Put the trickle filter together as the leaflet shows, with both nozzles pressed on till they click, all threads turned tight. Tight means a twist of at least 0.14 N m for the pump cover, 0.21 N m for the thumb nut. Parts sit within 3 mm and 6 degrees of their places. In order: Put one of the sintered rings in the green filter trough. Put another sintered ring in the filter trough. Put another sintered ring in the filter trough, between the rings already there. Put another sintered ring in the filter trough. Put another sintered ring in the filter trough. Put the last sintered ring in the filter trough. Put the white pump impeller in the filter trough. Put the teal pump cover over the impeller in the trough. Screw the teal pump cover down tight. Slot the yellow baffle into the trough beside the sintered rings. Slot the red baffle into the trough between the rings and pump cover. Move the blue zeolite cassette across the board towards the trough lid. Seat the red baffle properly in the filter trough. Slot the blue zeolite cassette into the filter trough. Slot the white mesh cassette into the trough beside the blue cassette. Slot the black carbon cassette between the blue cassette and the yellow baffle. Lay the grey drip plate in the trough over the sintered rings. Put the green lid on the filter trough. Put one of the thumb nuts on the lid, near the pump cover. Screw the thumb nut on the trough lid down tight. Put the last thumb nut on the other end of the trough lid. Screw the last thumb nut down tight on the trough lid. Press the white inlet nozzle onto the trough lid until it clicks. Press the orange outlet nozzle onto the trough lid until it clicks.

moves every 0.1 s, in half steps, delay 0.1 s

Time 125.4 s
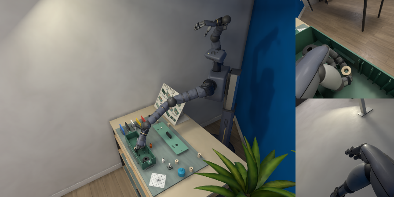C532 R607599657438573529422440484096t515488623i521606624m504606625r487607622l472604602e659628711 L446793518451587502504499600013t515472624i515433625m506455563r490458556l478458551e532728588

L504448500501494503500i500499500
L514434499504486505500t500502500i500501500m500501502r500501502l500501501
L542428493512478503500i500501500m500502506r500501504l500502504
L570432484523474497500t500506500i500496500m500502507l501503504e491410527
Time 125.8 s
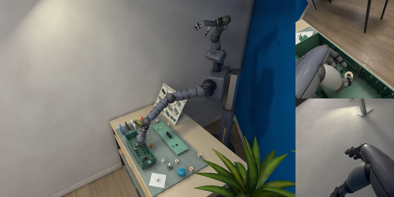C532 R607599657438573529422440484096t515488623i521606624m504606625r487607622l472604602e659628710 L448783517449586501497497600015t515473624i515432625m506455564r490458557l478459551e531721592

Re499500502 L593456477530474493500t500506500i500495500m500501507r500501506l501501505e494404506
L604480474534478490500m500500505r500501505
L611500471536482491500m500499504r500501505l500500503
L612506474535486493500r500500502
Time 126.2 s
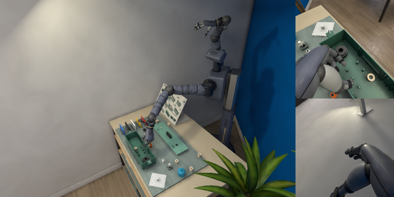C532 R607599657438573529422440484096t515488623i521606624m504606625r487607622l472604602e659628711 L471775512453587514478473594022t515479624i515427625m506457573r490460564l478461557e530699593

L612510474533488496500r500500502l500500502e512430446
L612508474529490499500m500500501r500500501e517430440
L613508475524492503500e522436436
L613508475517492506500e525444436
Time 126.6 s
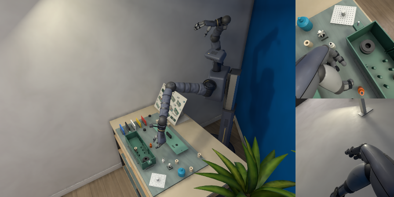C532 R607599657438573529422440484096t515488623i521606624m504606625r487607622l472604602e659628711 L492776508452583527471456585023t515480624i515427625m506456574r490460566l478461559e532688584

L612510477512494507500e528450438
L611510478506494506500e529458440
L613508480499494506500
L613506480492496505500
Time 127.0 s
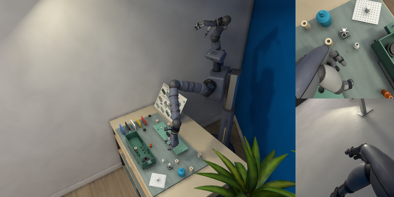C532 R607599657438573529422440484096t515488623i521606624m504606625r487607622l472604602e659628711 L515778504446578531469448580023t515480624i515427625m507456574r490460566l478461559e538677571

L613508479486498503500
L611508483480498502500
L611508483472498500500
L609506482467500496500
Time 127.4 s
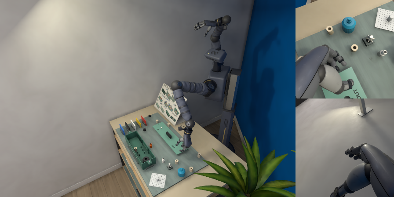C532 R607599657438573529422440484096t515488623i521606624m504606625r487607622l472604602e659628711 L540780499443580520469456584023t515480624i515427625m507456574r490460566l478461559e541675563

L607506481464504494500
L606508483460506492500
L604514483458506489500
L594518484460504485500
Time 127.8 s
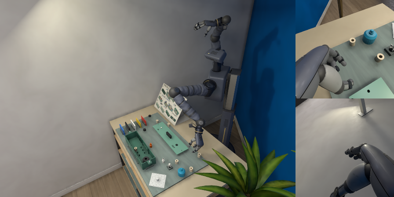C532 R607599657438573529422440484096t515488623i521606624m504606625r487607622l472604602e659628711 L563782495447585499470483594023t515480624i515427625m507456574r490460566l478461559e537689562

L568524488474500489500
L540526492488498497500
L518518497496500500500
hold
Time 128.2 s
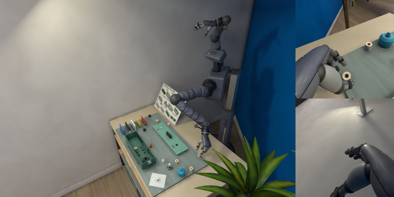C532 R607599657438573529422440484096t515488623i521606624m504606625r487607622l472604602e659628711 L576787492452587485470500595023t515480624i515427625m507456574r490460566l478461559e538702555

L499500502500500500500
hold
L500502500
L498514499
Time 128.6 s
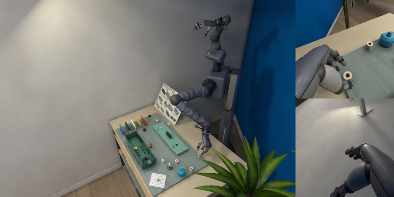C532 R607599657438573529422440484096t515488623i521606624m504606625r487607622l472604602e659628711 L576787492452587484470501595023t515480624i515427625m507456574r490460566l478461559e538702554

L498524499
L500528500
L503526499t500496500i500503500
L500522500t500495500
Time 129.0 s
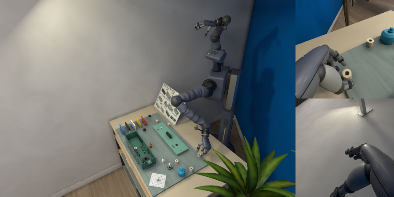C532 R607599657438573529422440484096t515488623i521606624m504606625r487607622l472604602e659628711 L576792492452587485470500595023t515480624i515427625m507456574r490460566l478461559e539704552

L500520500
Lt500496500i500503500
L500504500500502500500t500496500
L500500500500504500500i500503500
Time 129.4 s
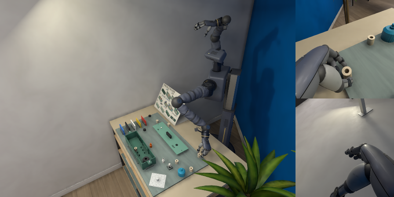C532 R607599657438573529422440484096t515488623i521606624m504606625r487607622l472604602e659628711 L576796492452587485470500596014t515473624i515431625m507456574r490460566l478461559e540706550

L500500500t500496500i500503500
Lt500496500i500503500
Li500503500
L500496500498500499500t500499500i500501500
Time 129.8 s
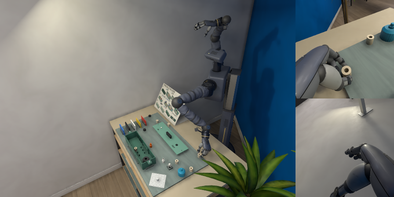C532 R607599657438573529422440484096t515488623i521606624m504606625r487607622l472604602e659628711 L576796492452587485472500596010t515470624i515433625m507456574r490460566l478461559e540706550

L497476501496502495500t500495499i500505499m500500499r500500499l501500499
L489454503492506493500t501490497i501510497m500500497r500500497l501500497
L464440506494510499500t501488497i502512497
L436438506500512507500t501488496i502512497m500500497r500500497l501500497
